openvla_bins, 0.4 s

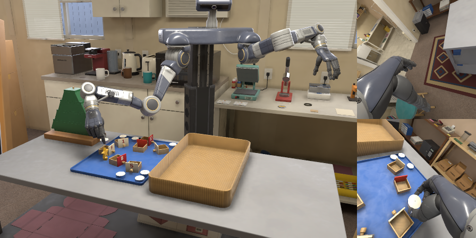R -335 91 1416, 24 91 34, 17 31 -94, 20, tips 15 22 125, 15 70 125, 6 44 68, -10 41 61, -21 40 55. L 734 -222 1600, 0 95 32, -32 -30 90, 96, tips 15 12 123, 21 -106 124, 4 -106 125, -13 -107 122, -28 -104 102. Base. Camera 629, 0 -95 -32

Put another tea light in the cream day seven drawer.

202 128 146 128 113 124 15 128 128 128 128 128 128 128 128 128 128 128 128 128 128 128 128 128 128 128 128 128 255 128 128 128 128 128 128 128 128 128 128 128 128 128 128 128 128 128 128
